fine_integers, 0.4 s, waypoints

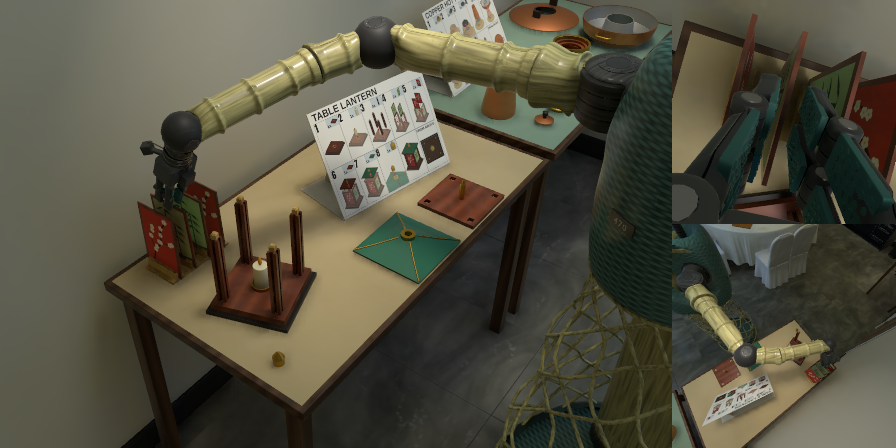R 875 -692 218, 18 -37 -91, -87 -49 3, 18. Base. Camera 1037 708 1222, -30 -72 -63, -92 39 -1
87461,-69227,21764,24772,-14349,5103,1807,0,0,0

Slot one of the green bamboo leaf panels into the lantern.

87348,-69280,18646,24791,-14330,5092,1807,27,4,-1
